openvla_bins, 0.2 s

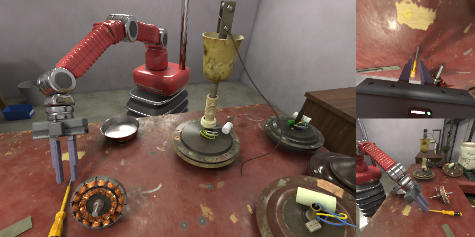R -318 169 521, 12 99 -1, 97 -11 22, 26. Camera 479, 4 -82 -57

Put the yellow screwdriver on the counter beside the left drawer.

127 133 132 128 128 128 51
